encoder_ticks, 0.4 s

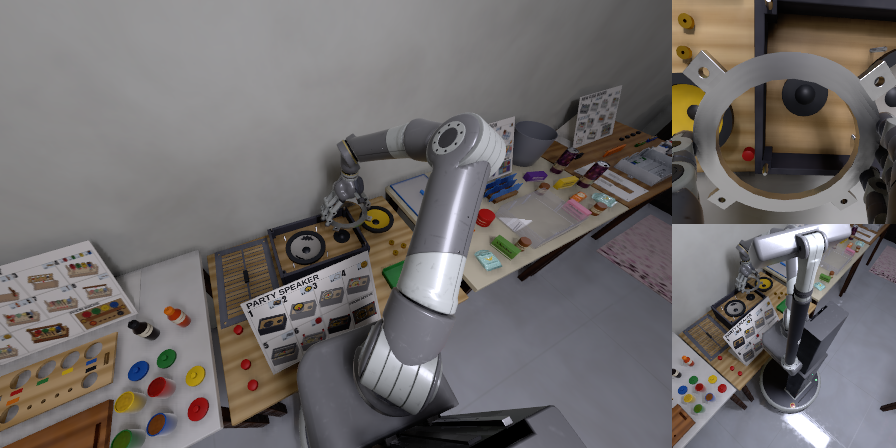R joints 47 50 48 94 -59 66 -96, 631 -125 222, 0 3 -100, -6 100 3, 152, tips 0 -96 174, 30 93 176, 0 100 172, -30 92 177. Torso joints 815. Base. Camera 13 131 940, 61 -21 -77, -32 -95 0
2579,2612,2598,3121,1376,2796,961,152,0,-96,174,30,93,176,0,100,172,-30,92,177,815,0,0,2048

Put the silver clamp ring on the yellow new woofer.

2607,2660,2563,3004,1373,2847,823,152,0,-81,180,30,84,180,0,95,175,-30,84,180,815,0,0,2048
